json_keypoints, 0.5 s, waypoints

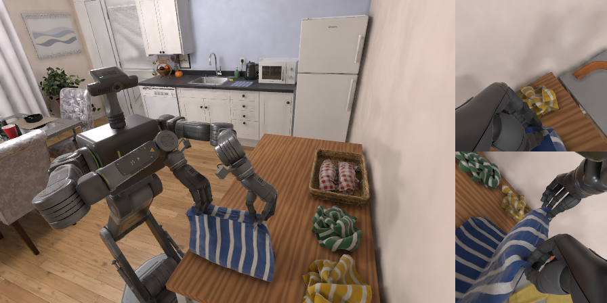R 462 -43 1145, 4 -18 -98, 97 26 -1, 1, tips 16 54 121, 20 70 125, 4 70 125, -13 64 122, -28 66 109. L 668 11 1145, 7 -18 -98, -97 -25 -2, 1, tips 15 -28 124, 21 -44 124, 5 -43 123, -12 -47 122, -28 -49 109. Base. Camera 946 -458 1674, -56 68 -48, 79 61 -6
{"right": {"points": [456.9, -20.7, 1263.2, 452.1, -45.6, 1145.5, 472.3, -40.1, 1145.4], "thumb": [16.5, 53.7, 120.8], "index": [20.5, 69.6, 125.5], "middle": [4.2, 69.7, 125.5], "ring": [-12.8, 63.8, 122.0], "little": [-27.8, 66.2, 109.4]}, "left": {"points": [659.1, 32.4, 1263.3, 657.6, 8.7, 1145.2, 677.5, 13.9, 1145.7], "thumb": [15.0, -28.2, 124.1], "index": [21.5, -44.3, 123.6], "middle": [4.7, -43.2, 123.4], "ring": [-12.2, -46.5, 121.8], "little": [-27.6, -48.7, 109.1]}, "base": [0.0, 0.0, 0.000]}

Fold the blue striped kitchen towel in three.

{"right": {"points": [443.9, 25.3, 1237.3, 436.5, 9.2, 1118.2, 455.8, 14.4, 1118.0], "thumb": [16.8, 60.7, 117.4], "index": [20.3, 62.0, 123.7], "middle": [3.7, 63.8, 124.3], "ring": [-12.7, 63.9, 122.0], "little": [-27.8, 66.3, 108.7]}, "left": {"points": [647.5, 80.4, 1237.8, 644.0, 65.0, 1118.5, 663.3, 70.1, 1118.9], "thumb": [16.3, -45.3, 119.0], "index": [20.0, -38.0, 120.8], "middle": [4.1, -41.7, 123.0], "ring": [-12.2, -47.2, 121.8], "little": [-27.3, -48.8, 109.1]}, "base": [-0.1, 0.0, 0.000]}
